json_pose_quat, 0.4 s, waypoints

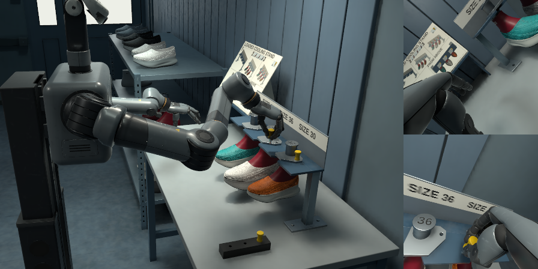R 670 36 296, 15 12 -98, 94 -34 10, 4, tips 17 36 123, 24 56 124, 6 57 125, -13 51 121. L 446 533 145, 33 20 -92, -94 0 -34, 96, tips 17 12 122, 29 -105 124, 6 -107 125, -18 -107 121. Base. Camera 189 -1221 834, 17 91 -38, 98 -18 2
{"right": {"position": [0.670, 0.036, 0.296], "rotation": [0.008, -0.812, -0.575, -0.096], "gripper": 0.004, "thumb": [0.017, 0.036, 0.123], "index": [0.024, 0.056, 0.124], "middle": [0.006, 0.057, 0.125], "ring": [-0.013, 0.051, 0.121]}, "left": {"position": [0.446, 0.533, 0.145], "rotation": [0.191, -0.707, 0.680, -0.049], "gripper": 0.096, "thumb": [0.017, 0.012, 0.122], "index": [0.029, -0.105, 0.124], "middle": [0.006, -0.107, 0.125], "ring": [-0.018, -0.107, 0.121]}, "base": [0.000, 0.000, 0.000]}

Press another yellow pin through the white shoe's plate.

{"right": {"position": [0.712, 0.087, 0.288], "rotation": [0.007, -0.811, -0.576, -0.101], "gripper": 0.000, "thumb": [0.023, 0.070, 0.105], "index": [0.023, 0.039, 0.117], "middle": [0.006, 0.043, 0.118]}, "left": {"position": [0.445, 0.533, 0.145], "rotation": [0.191, -0.707, 0.680, -0.050], "index": [0.029, -0.106, 0.124]}}
